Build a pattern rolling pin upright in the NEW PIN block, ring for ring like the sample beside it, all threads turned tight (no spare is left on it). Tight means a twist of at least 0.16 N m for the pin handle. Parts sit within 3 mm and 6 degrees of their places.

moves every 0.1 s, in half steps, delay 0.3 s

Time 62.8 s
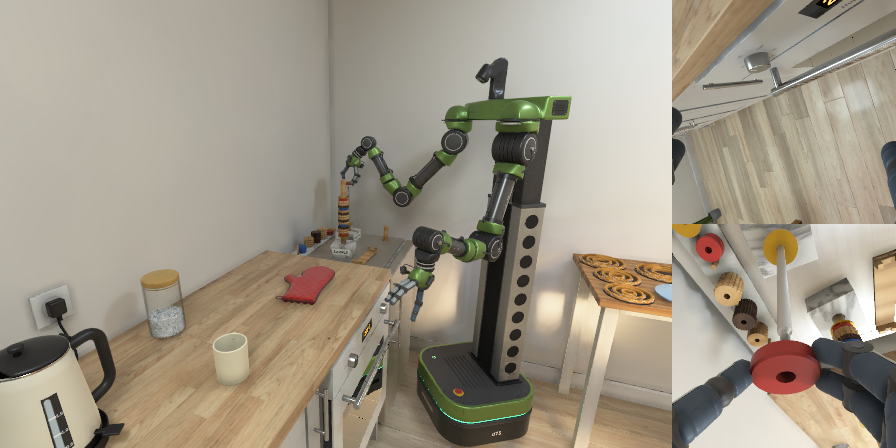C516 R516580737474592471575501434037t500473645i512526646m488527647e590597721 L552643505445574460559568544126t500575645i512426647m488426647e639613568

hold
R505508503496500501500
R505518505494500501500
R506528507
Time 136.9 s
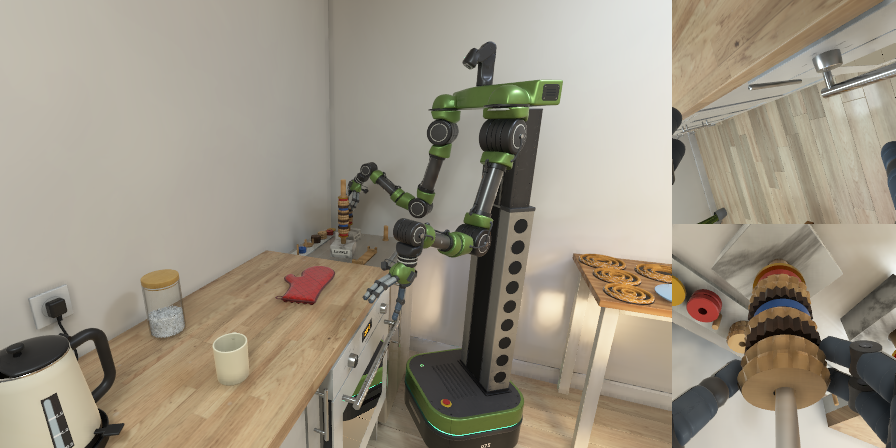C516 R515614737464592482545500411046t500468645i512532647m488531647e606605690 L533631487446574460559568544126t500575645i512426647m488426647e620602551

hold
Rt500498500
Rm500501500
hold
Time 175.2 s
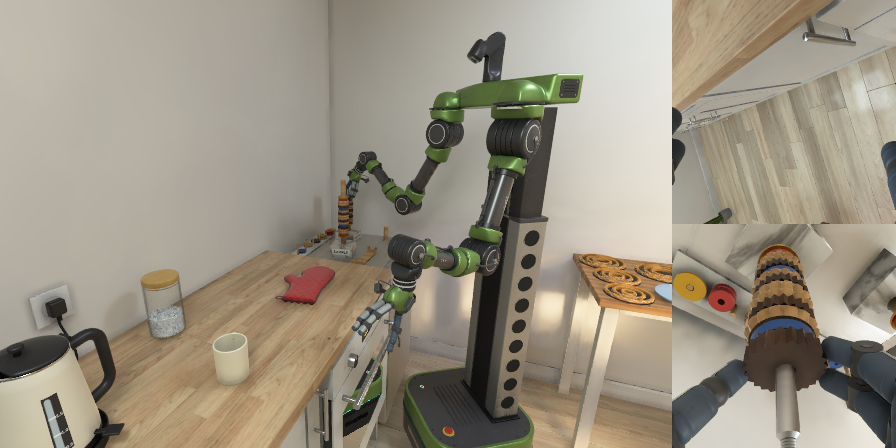C516 R515599737465593488532500405046t500468645i512532647m488530647e587596673 L524631448446574460559568544126t500575645i512426647m488426647e611602512

hold
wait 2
R528490508t500496500i500503500m500504500
R543482512
R516464501503496495500i500503500
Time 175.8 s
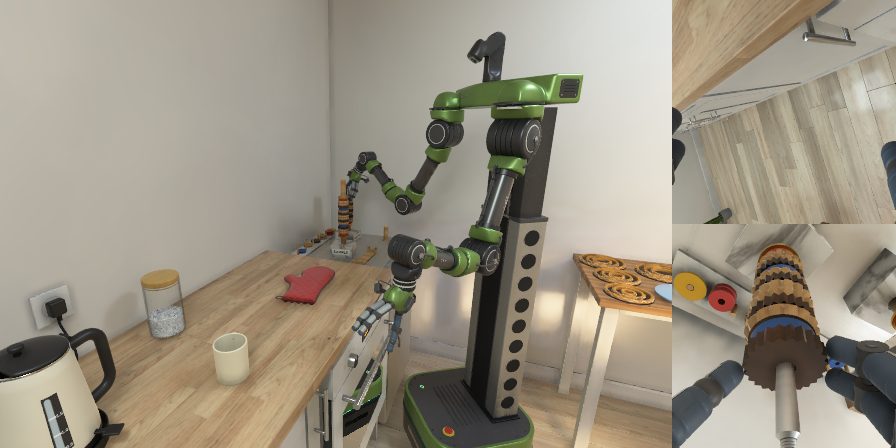C516 R515599737465593488532500405054t500464645i512536647m488535646e587596673 L524631448446574460559568544126t500575645i512426647m488426647e611602512

R466452484506490489500
R414462477509486482500
R386490483508484478500
R380530494508484478500
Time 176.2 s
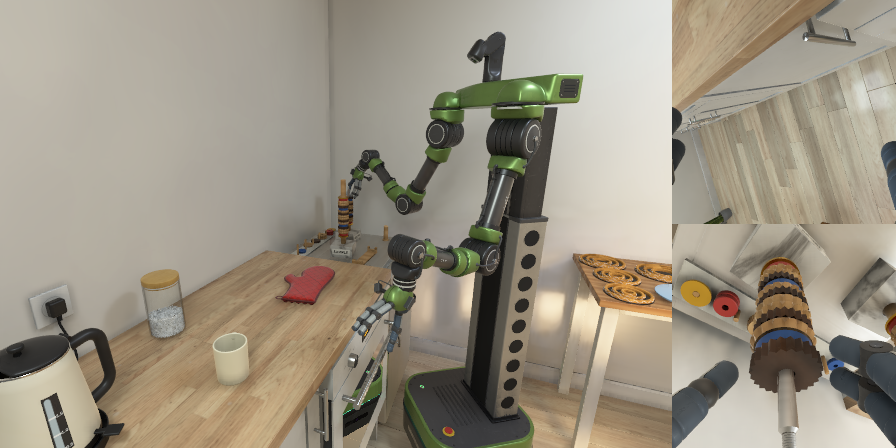C516 R519596738466593488533500406061t500461645i512538647m488538646e588596674 L524631448446574460559568544126t500575645i512426647m488426647e611602512

R391564506510486480500
R411592514510486482500
R430608516509488484500
R444620518509488486500
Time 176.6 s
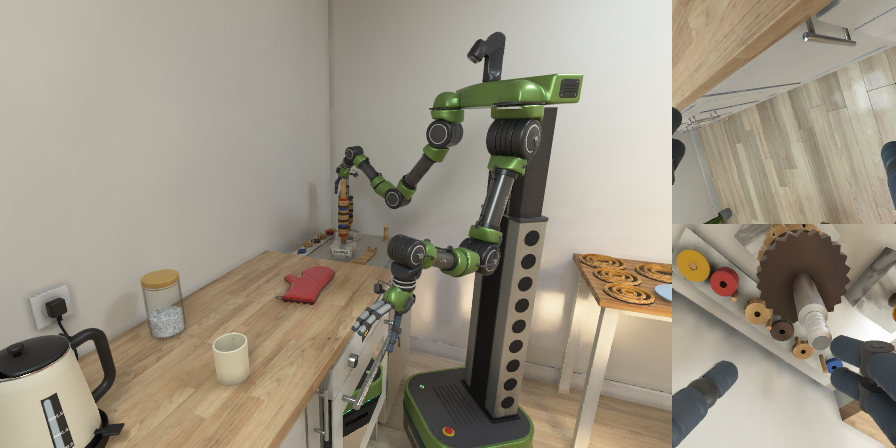C516 R501595736479597490541500409061t500460645i512539647m488538646e575589677 L524631448446574460559568544126t500575645i512426647m488426647e611602512

R454626514510490488500
R461632510508490490500
R464632505508492490500
R468632503508492490500
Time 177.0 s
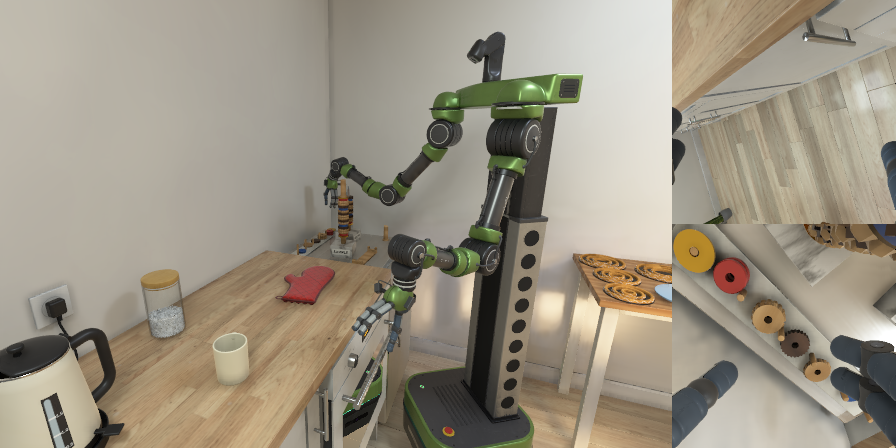C516 R489611739488599493547499412061t500460645i512539647m488538646e568585677 L524631448446574460559568544126t500575645i512426647m488426647e611602512

R469626500508492490500
R475608497507492493500
R481580498505494495500
R491548498
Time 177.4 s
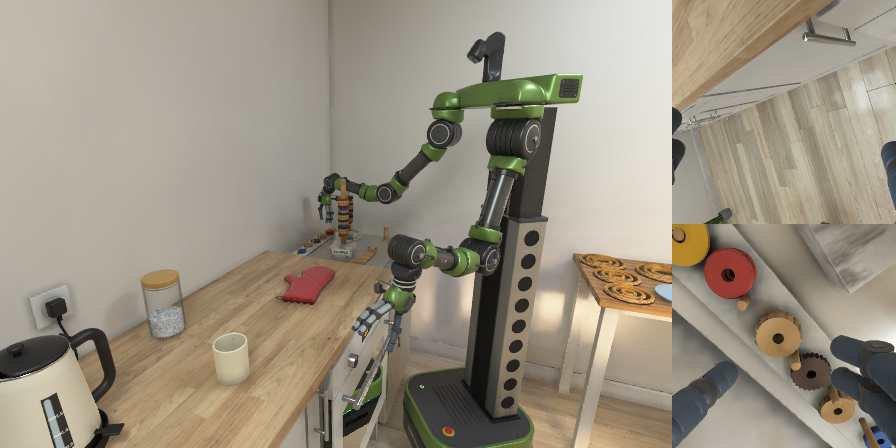C516 R482633740496600497552499415061t500460645i512539647m488538646e564583676 L524631448446574460559568544126t500575645i512426647m488426647e611602512

hold
R502504498
hold
hold
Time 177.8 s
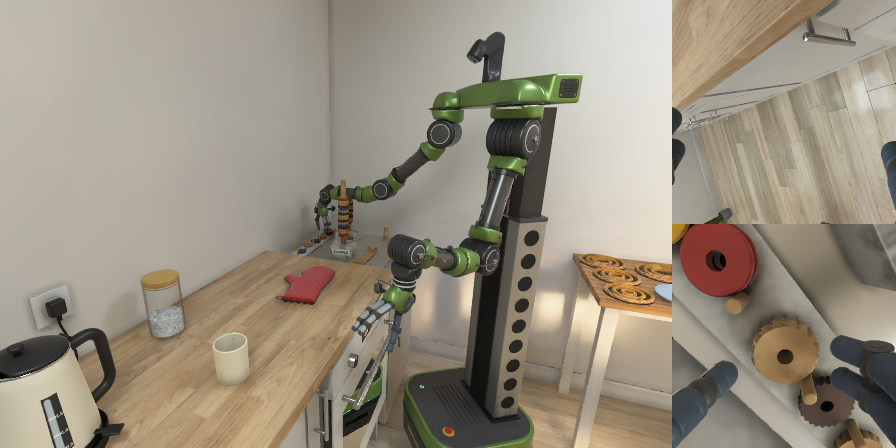C516 R478648740500600499555499417061t500460645i512539647m488538646e559578678 L524631448446574460559568544126t500575645i512426647m488426647e611602512

R502516498
R500534498
R502546498
R502542498
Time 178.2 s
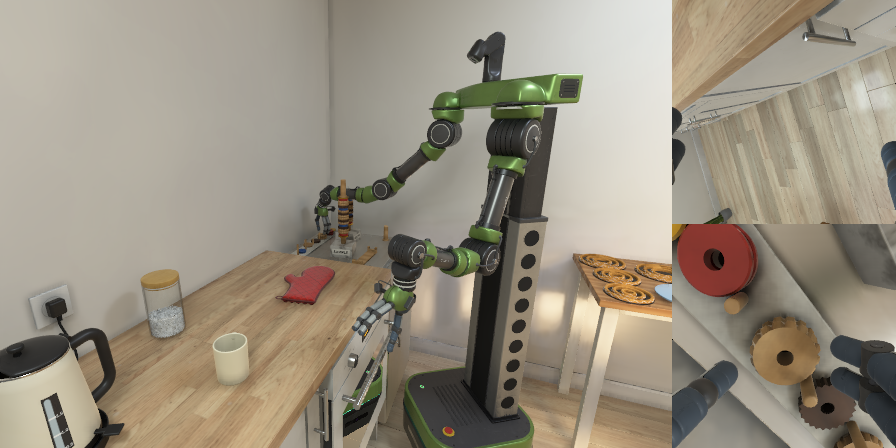C516 R478649740500600500555500417061t500460645i512539647m488538646e559578677 L524631448446574460559568544126t500575645i512426647m488426647e611602512

R504528497
R502512500
hold
Rt500504500i500496500m500496500
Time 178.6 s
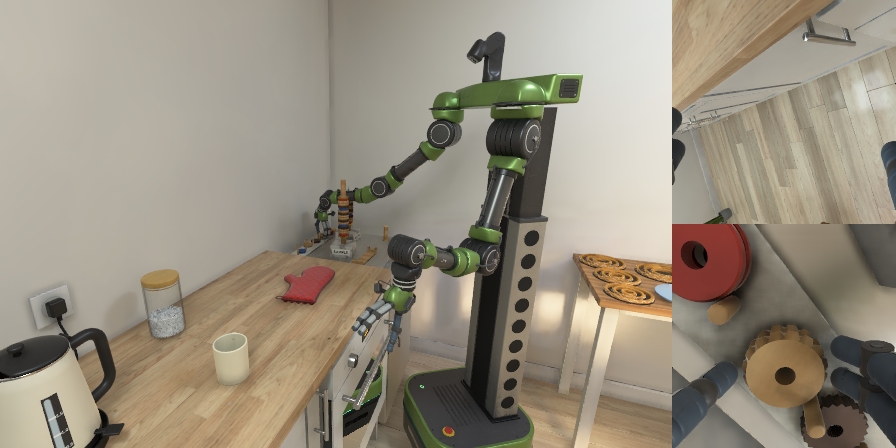C516 R478657740500600500555500417061t500460645i512539647m488538646e557576679 L524631448446574460559568544126t500575645i512426647m488426647e611602512

Rt500512500i500488500m500488500
Rt500512500m500488500
Rt500504500i500496500m500497500
Rt500502499i500499499m500498499
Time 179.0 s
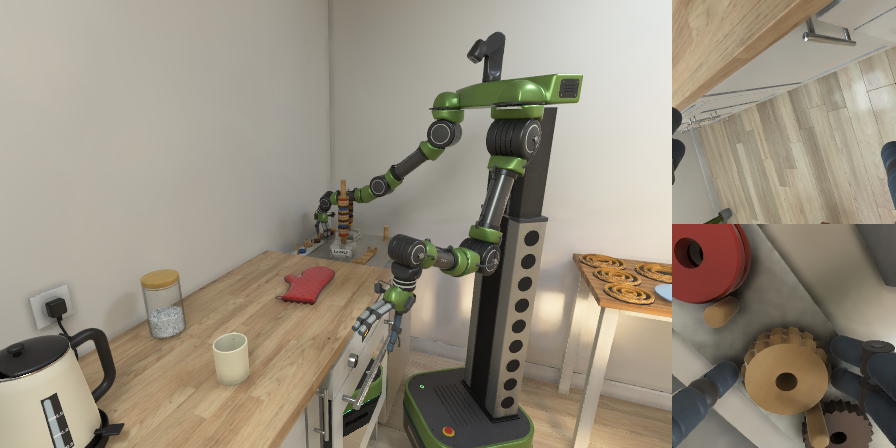C516 R478658740500600500555500417058t500462645i512538647m488537646e556575679 L524631448446574460559568544126t500575645i512426647m488426647e611602512

Rt500506499i500497499m500496499
Rt500508498i500495499m500493499
Rm500494499
Rt500509498i500493499m500492499
hold
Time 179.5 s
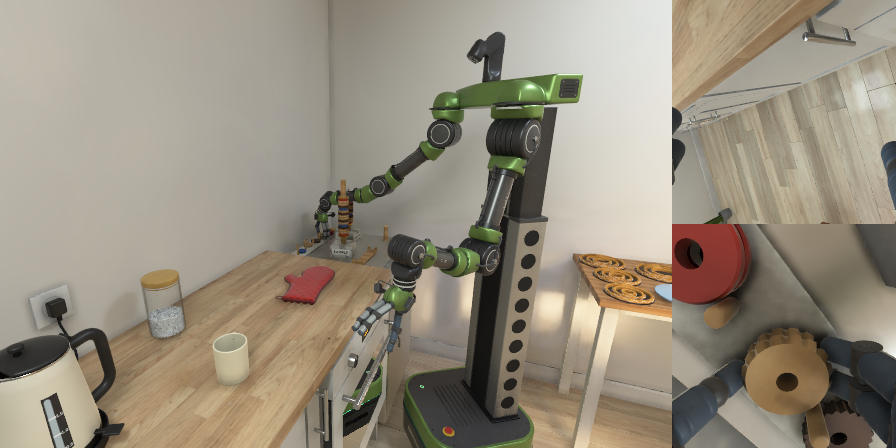C516 R478658740500600500555500417046t500469645i512531646m488531646e556575679 L524631448446574460559568544126t500575645i512426647m488426647e611602512

R502494498
R502474498
R504448497
R505412497
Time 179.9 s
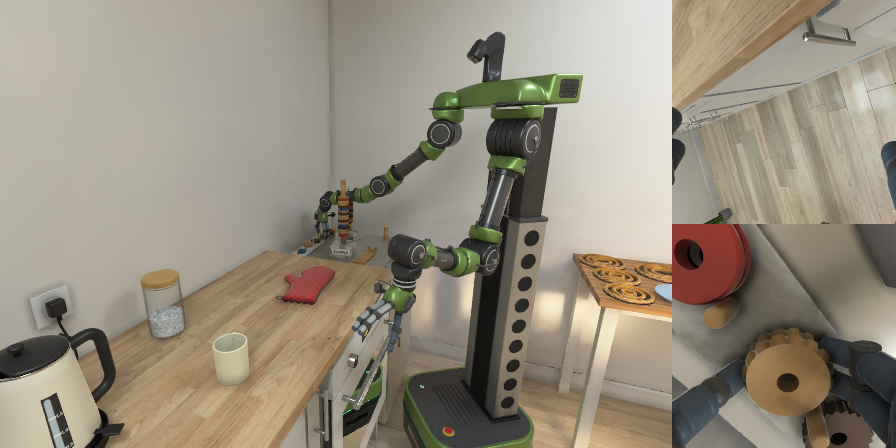C516 R478658740500600500555500417044t500470645i512531646m488531646e556575679 L524631448446574460559568544126t500575645i512426647m488426647e611602512

R512386498502502500500
R522370496502506500500
R534368495500508500500
R540368494500510500500
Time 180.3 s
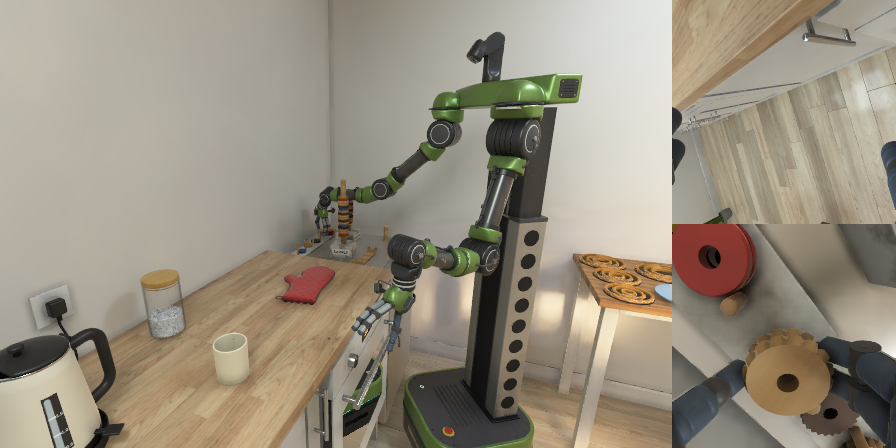C516 R478651740500600500555500417044t500469645i512531646m488531647e559578678 L524631448446574460559568544126t500575645i512426647m488426647e611602512

R544370495500510500500
R542370495500510500500
R544372495498510498500
R544370495498512498500
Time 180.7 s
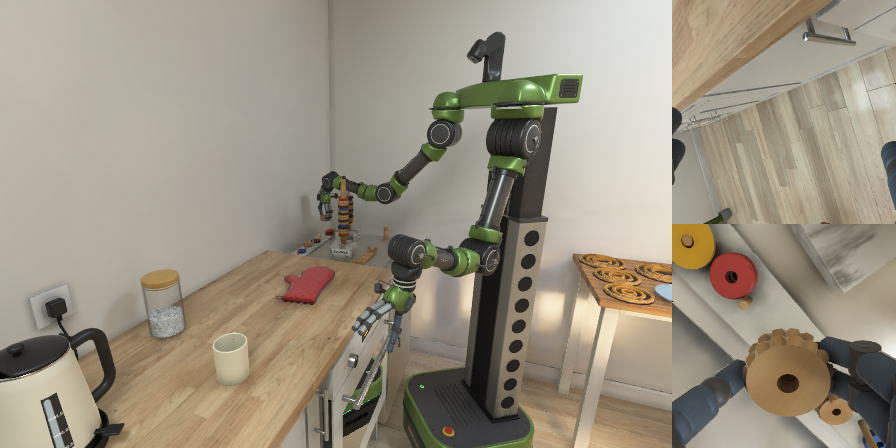C516 R483627739499600501551501414044t500470645i512531646m488531647e563583675 L524631448446574460559568544126t500575645i512426647m488426647e611602512

R544370495500512498500
R546370495500512498500
R548372496500512500500
R556376497500512500500
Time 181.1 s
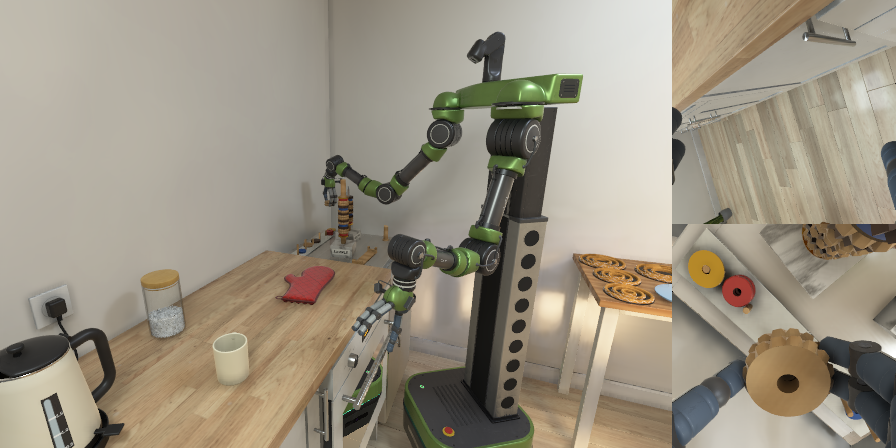C516 R490606738499600500546501411044t500470645i512531646m488531647e564583676 L524631448446574460559568544126t500575645i512426647m488426647e611602512

R569386496500514500500
R587414494500514498500
R597448496500514498500
R587490496498510498500
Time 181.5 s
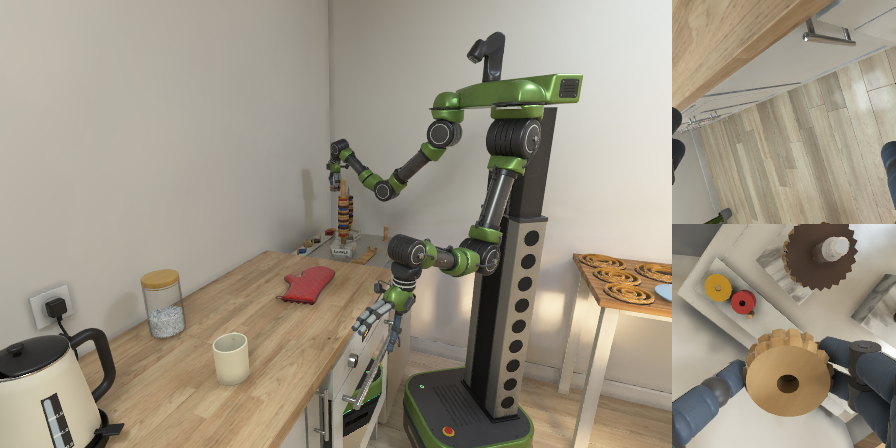C516 R498585738499600501540501408044t500470645i512531646m488531647e562580679 L524631448446574460559568544126t500575645i512426647m488426647e611602512

R565516497
R538520498500504498500
hold
R506504499
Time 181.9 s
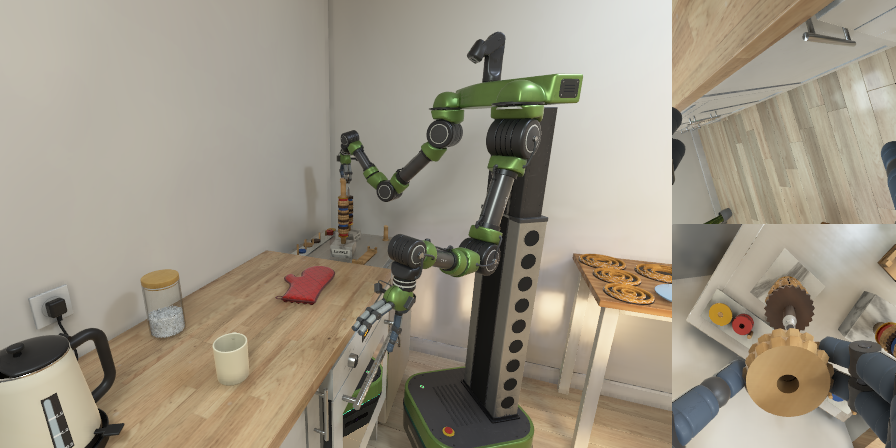C516 R512577737499600501533501406044t500470645i512531646m488531647e565581681 L524631448446574460559568544126t500575645i512426647m488426647e611602512

hold
hold
hold
R504508501501500504500
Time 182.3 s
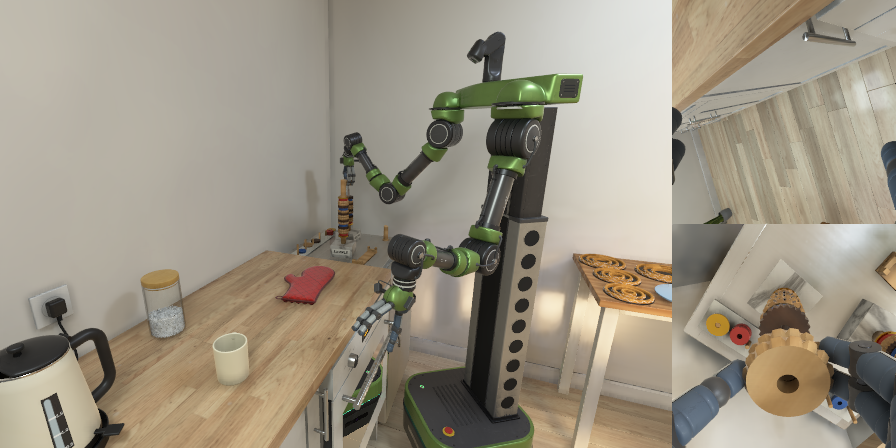C516 R515580737500600501532501405044t500470645i512531646m488531647e568584680 L524631448446574460559568544126t500575645i512426647m488426647e611602512

R505518503502500508500
R505526503
R505528503
R504528501
R502530500
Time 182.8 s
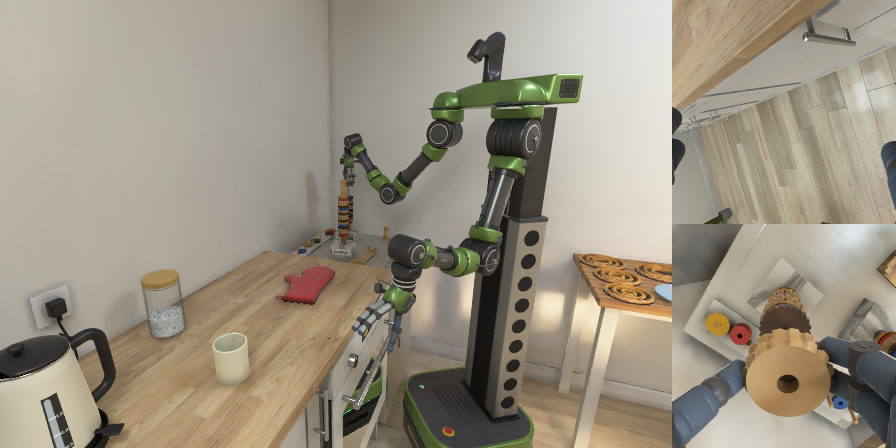C516 R515581737499600501532501405044t500470645i512531646m488531647e569585679 L524631448446574460559568544126t500575645i512426647m488426647e611602512

R502540498t500508499i500494499m500491498
R502550498
R502548498
R504540499t500506499i500496500m500494499
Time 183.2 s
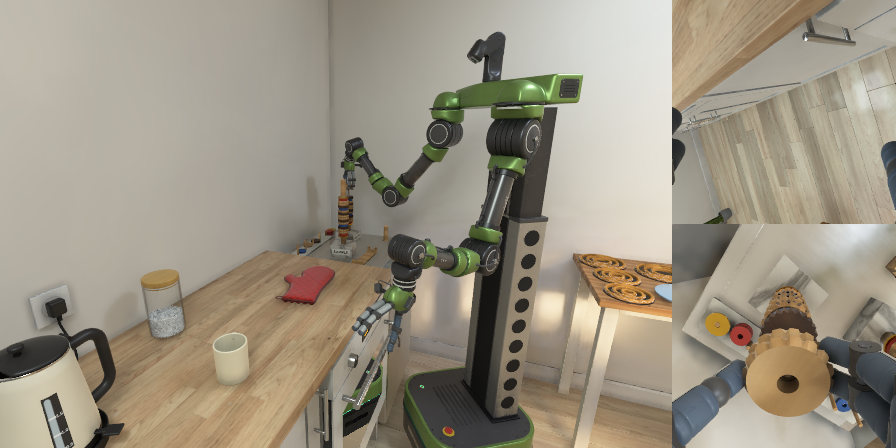C516 R516586738497600501532502405044t500470645i512531646m488531647e572587678 L524631448446574460559568544126t500575645i512426647m488426647e611602512

R502524500t500502500i500499500m500498500
Rt500499500i500501500m500501500
Rt500498500i500502500m500502500
Rt500497500i500503500m500503500
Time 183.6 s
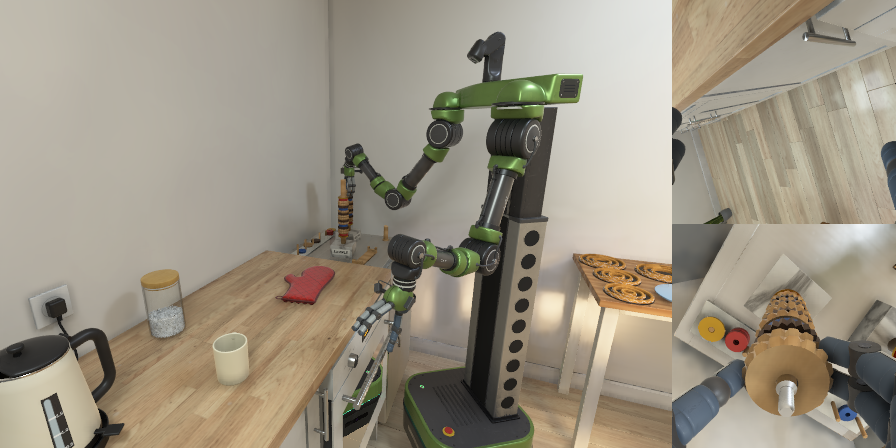C516 R515593738497600501532502405044t500469645i512530646m488531646e575590675 L524631448446574460559568544126t500575645i512426647m488426647e611602512

Rt500496500i500504500m500504500
Rm500503500
hold
hold
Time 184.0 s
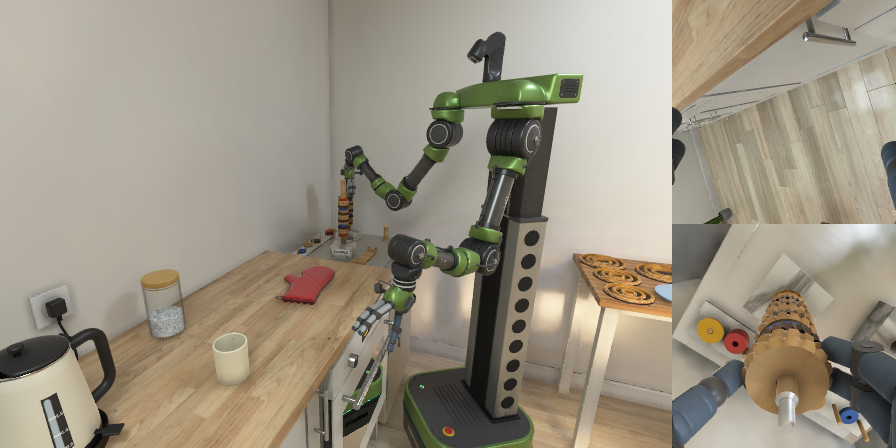C516 R515596738497600501532502405049t500467646i512533647m488533647e575591674 L524631448446574460559568544126t500575645i512426647m488426647e611602512

Rt500499500
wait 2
R528494507t500496500i500503500m500503500
R550486514
R562460516498494502500t500497500i500503500m500503500
R553434510495488505500t500501500i500499500m500499500
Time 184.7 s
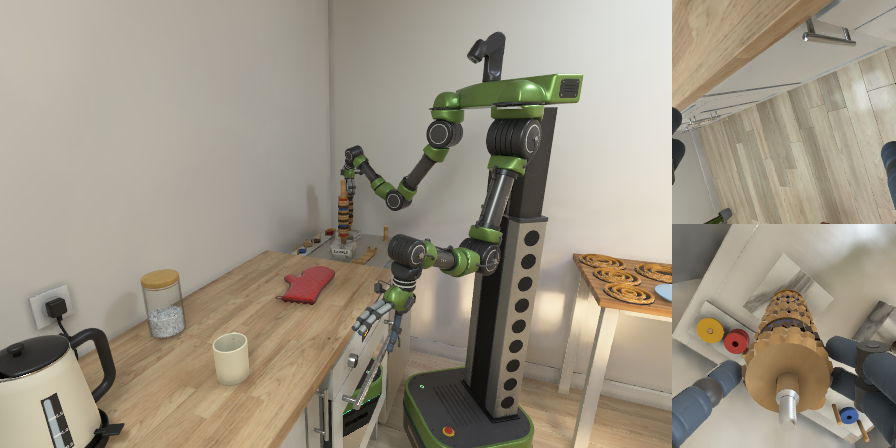C516 R515596738497600501532502405055t500463646i512536647m488536647e575591674 L524631448446574460559568544126t500575645i512426647m488426647e611602512

R512412498494480509500t500505500i500496500m500496500
R466408484492476512500t500503500i500497500m500497500
R423420473493474514500t500503500i500497500m500497500
R397438466491474514500t500500499i500500499m500500499
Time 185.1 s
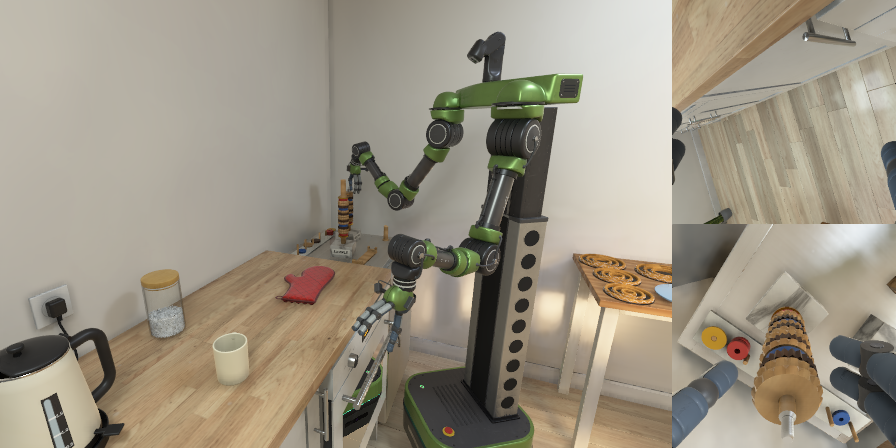C516 R524589740495600500535502406060t500461646i512538647m488538647e578591677 L524631448446574460559568544126t500575645i512426647m488426647e611602512

R385458458491474514500t500499500i500501500m500501500
R382470453491476514500t500499500i500501500m500501500
R385480446491476514500
R386484442491476514500
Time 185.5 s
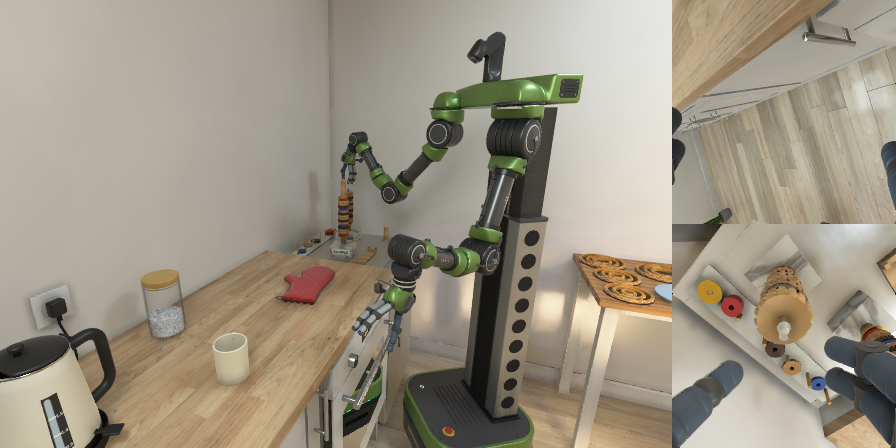C516 R511577736488599494549500413054t500464645i512535646m488535646e571584682 L524631448446574460559568544126t500575645i512426647m488426647e611602512

R388486439490474512500
R391488439492476512500
R410490447494480511500
R433492461496486509500
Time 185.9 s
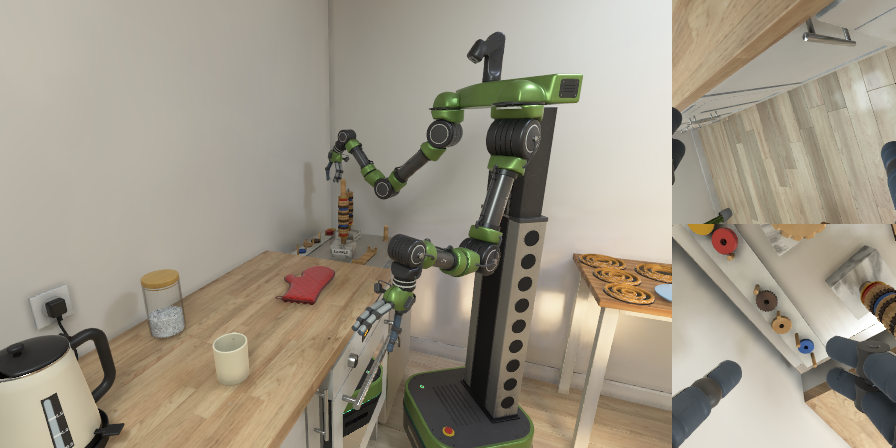C516 R494573728483598487559500419056t500463645i512536646m488536646e562578682 L524631448446574460559568544126t500575645i512426647m488426647e611602512

R463494477497492507500
R483494489
hold
hold
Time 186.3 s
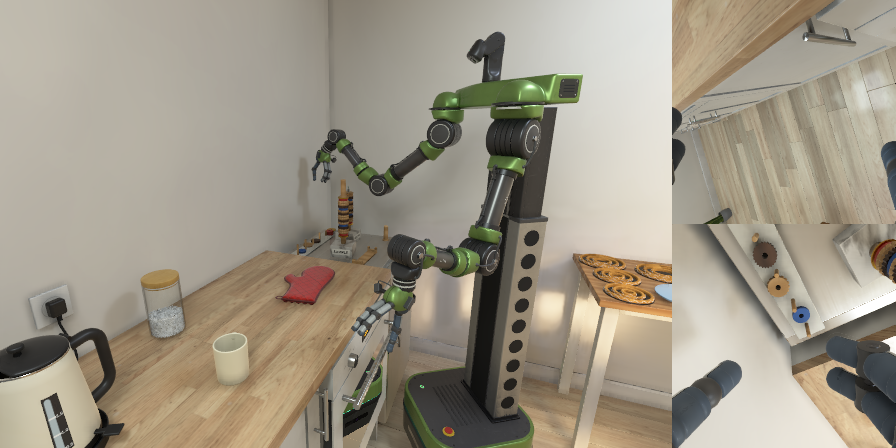C516 R476572718480596481569500428056t500463645i512536646m488536646e556574680 L524631448446574460559568544126t500575645i512426647m488426647e611602512

hold
hold
hold
R504500499
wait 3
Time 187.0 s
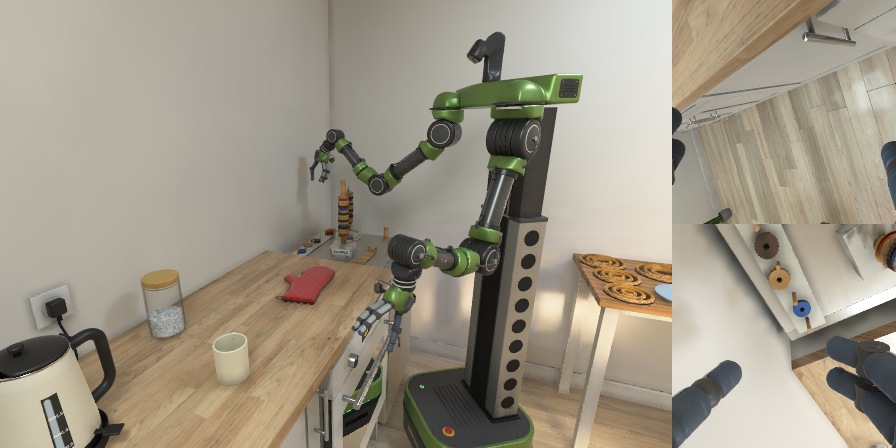C516 R474572718479596480570501428056t500463645i512536646m488536646e555573679 L524631448446574460559568544126t500575645i512426647m488426647e611602512

hold
B496495500
B488485500
B479473500
B472463500
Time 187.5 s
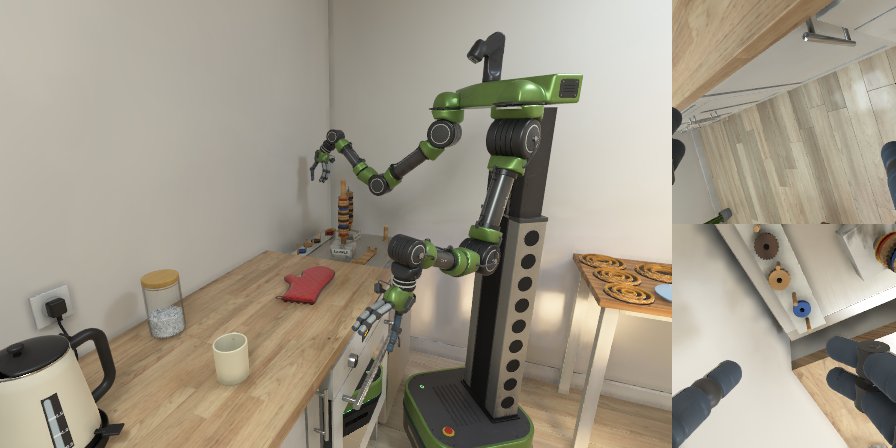C516 R475572718478596480570501428056t500463645i512536646m488536646e555573679 L524631448446574460559568544126t500575645i512426647m488426647e611602512

B466456500
B462451500
B460448500
R499498494 B461449500
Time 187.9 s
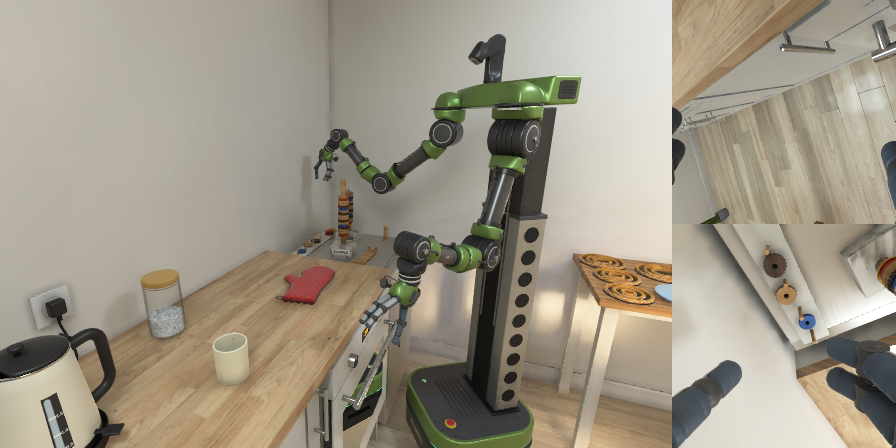C516 R480571727479596481570501428056t500463645i512536646m488536646e560573690 L529632457446574460559567545126t500575645i512426647m488426647e617602523

B463452500
B468458500
B473465500
B481475500
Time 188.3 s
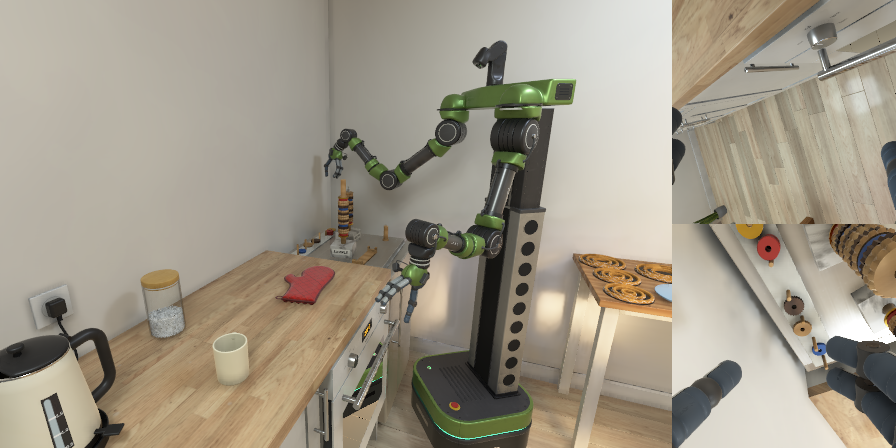C516 R493572756478596480570501428056t500463645i512536646m488536646e572573714 L543631485446573459559568544126t500575645i512426647m488426647e628602546

B489486500
hold
hold
hold
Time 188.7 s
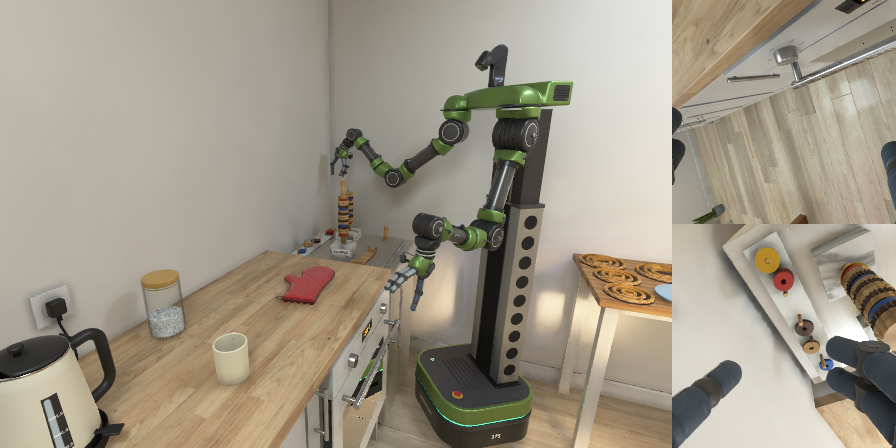C516 R501572771478596480570501428056t500463645i512536646m488536646e580573731 L551630501446573459559568544126t500575645i512426647m488426647e637602563

hold
hold
hold
hold
